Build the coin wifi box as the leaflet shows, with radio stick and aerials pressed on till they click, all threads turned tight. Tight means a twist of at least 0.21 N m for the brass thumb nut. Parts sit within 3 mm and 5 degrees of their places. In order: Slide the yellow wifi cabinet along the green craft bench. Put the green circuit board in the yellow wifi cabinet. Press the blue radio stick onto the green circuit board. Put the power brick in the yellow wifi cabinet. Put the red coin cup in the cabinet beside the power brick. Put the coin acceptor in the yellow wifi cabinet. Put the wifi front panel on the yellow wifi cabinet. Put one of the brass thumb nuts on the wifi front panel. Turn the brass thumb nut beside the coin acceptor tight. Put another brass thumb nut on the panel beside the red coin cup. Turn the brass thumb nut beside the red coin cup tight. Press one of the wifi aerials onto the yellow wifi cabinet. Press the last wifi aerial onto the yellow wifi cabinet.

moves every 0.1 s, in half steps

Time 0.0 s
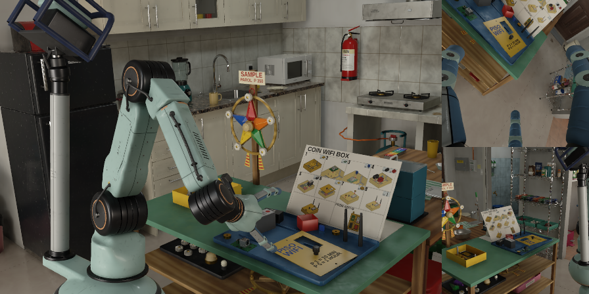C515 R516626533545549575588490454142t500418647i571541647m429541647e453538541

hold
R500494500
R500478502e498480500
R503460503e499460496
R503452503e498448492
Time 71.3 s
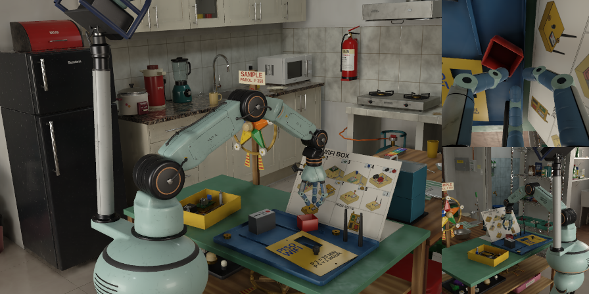C515 R580677682500600501597500522024t500480646i517510646m483510646e518574638

R512528497
R502516501
R500506500
hold
hold
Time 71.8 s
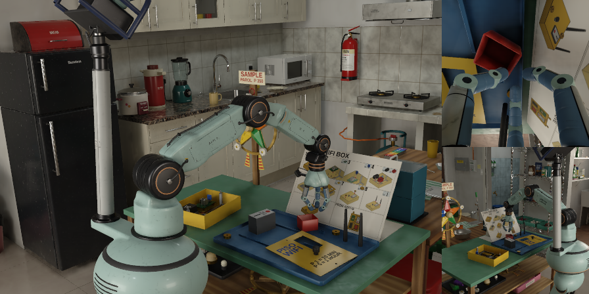C515 R582681682500600500597500522024t500480646i517510646m483510646e519577639

hold
R499510502
R499520502500502500500
R498530500
R500534500
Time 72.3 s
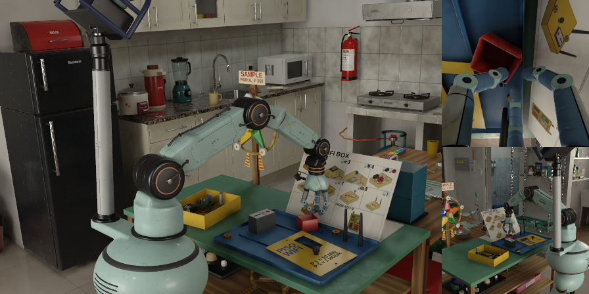C515 R582686682500600500598500522024t500480646i517510646m483510646e520579639

R500532500
R500526500
R500518502
R500512500
R500506500
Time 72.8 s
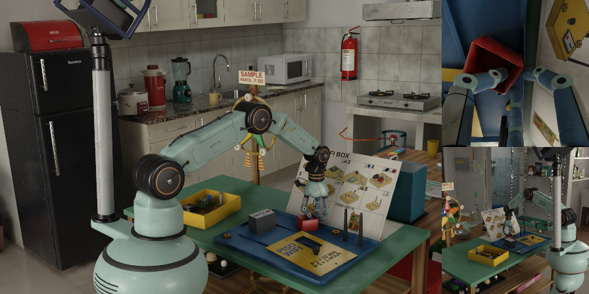C515 R582692682500600500598500522024t500480646i517510646m483510646e521583640

hold
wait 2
Rt500505500i496498500m504498500
hold
Rt500505500i496498500m504497500
Rt500505500i496497500m504497500
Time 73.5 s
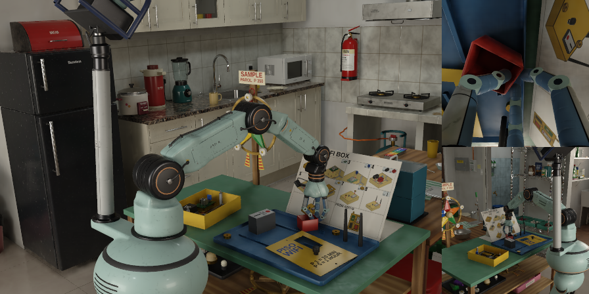C515 R582692682500600500598500522015t500485646i514508646m487508647e521583640

Rt500505500i496497500m504497500
Rt500505500i496497500m504498500
Rt500505500i496497500m505498500
Rt500499500i495497500m505497500
Rt500499500i500500499m505497500
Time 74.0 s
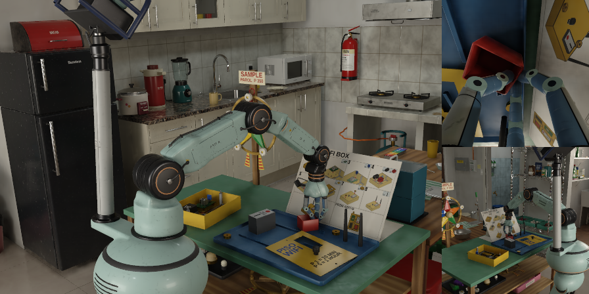C515 R582692682500600500598500522005t500488647i509505647m492506647e521583640

Ri501500499m505496499
Rt500509496i492495495m507495495
Rt500515493i484491491m514491489
Rt500519490i479488486m518488485
hold
